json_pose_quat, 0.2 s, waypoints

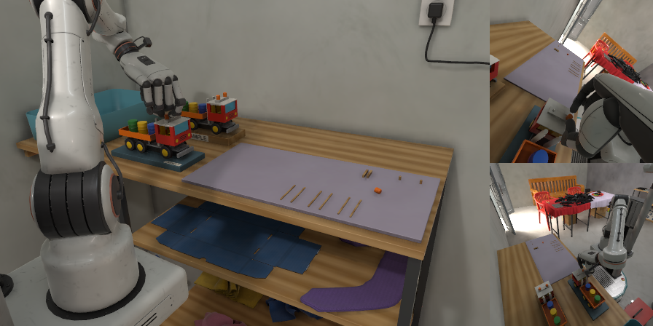R 509 233 142, 1 -9 -100, -3 -100 9, 6, tips 24 47 154, 26 87 157, 9 63 90, -14 60 80, -31 59 73. Base. Camera -258 -545 465, 76 51 -40, 55 -84 -3
{"arm": {"position": [0.509, 0.233, 0.142], "rotation": [0.043, 0.999, -0.013, 0.008], "gripper": 0.006, "thumb": [0.024, 0.047, 0.154], "index": [0.026, 0.087, 0.157], "middle": [0.009, 0.063, 0.090], "ring": [-0.014, 0.060, 0.080], "little": [-0.031, 0.059, 0.073]}, "base": [0.000, 0.000, 0.000]}

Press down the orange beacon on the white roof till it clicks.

{"arm": {"position": [0.508, 0.234, 0.150], "rotation": [0.004, 0.999, -0.039, -0.002], "gripper": 0.007, "index": [0.025, 0.087, 0.157], "middle": [0.009, 0.062, 0.102], "ring": [-0.014, 0.059, 0.087], "little": [-0.030, 0.056, 0.081]}}
